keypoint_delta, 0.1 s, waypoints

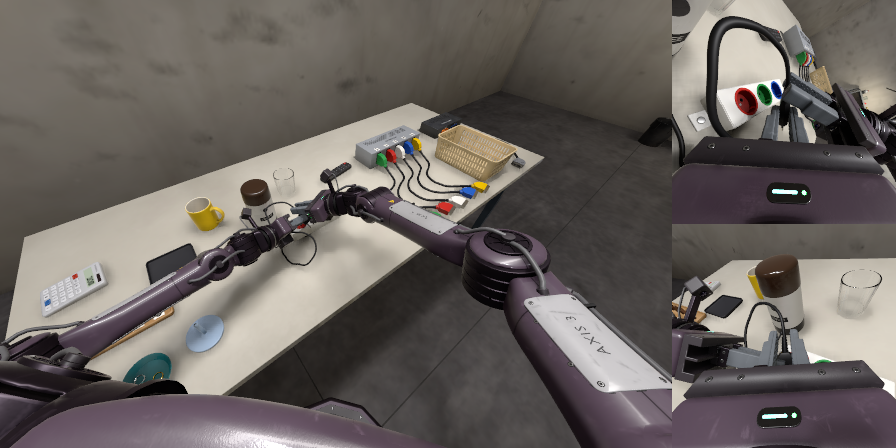R -121 507 528, -86 42 31, 39 12 92, 17. L -107 533 503, 57 30 76, 59 -80 -13, 13. Camera 633, 0 74 67, 100 0 0

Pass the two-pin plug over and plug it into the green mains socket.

R500500500503501504499499496 L500500501492510501507489497
